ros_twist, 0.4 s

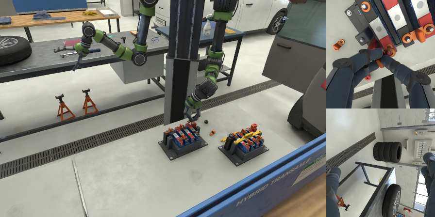R 337 -672 389, 44 -76 -47, 24 -41 88, 126, tips 0 -75 146, 12 74 147, -12 74 147. L 424 130 150, -5 5 -100, 7 -100 -5, 0, tips 0 9 146, 12 -5 146, -12 -9 147. Base. Camera 1377 127 911, -79 -14 -60, -20 98 3

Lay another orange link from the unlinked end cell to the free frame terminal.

right_twist: {linear: {x: 0.000, y: 0.000, z: 0.000}, angular: {x: 0.00, y: 0.00, z: 0.00}}
right_gripper: {position: 0.126}
right_thumb: {thumb_x: 0.000, thumb_y: 0.000, thumb_z: 0.000}
right_index: {index_x: 0.000, index_y: 0.000, index_z: 0.000}
right_middle: {middle_x: 0.000, middle_y: 0.000, middle_z: 0.000}
left_twist: {linear: {x: 0.000, y: 0.002, z: -0.028}, angular: {x: 0.01, y: -0.01, z: 0.01}}
left_gripper: {position: 0.000}
left_thumb: {thumb_x: 0.000, thumb_y: 0.000, thumb_z: 0.000}
left_index: {index_x: 0.000, index_y: 0.000, index_z: 0.000}
left_middle: {middle_x: 0.000, middle_y: 0.000, middle_z: 0.000}
cmd_vel: {linear: {x: 0.000, y: 0.000}, angular: {z: 0.000}}
